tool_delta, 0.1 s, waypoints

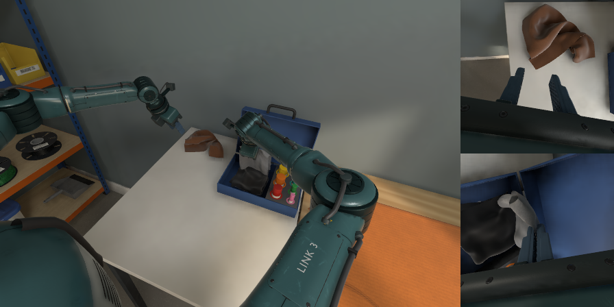R 111 478 607, 23 79 57, 28 -62 73, 2. L -179 477 709, 28 89 37, 79 0 -61, 40. Base. Camera 605, 3 64 77, 100 -5 0

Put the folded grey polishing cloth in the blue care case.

R500473505505499500499 L499501500 B500500500
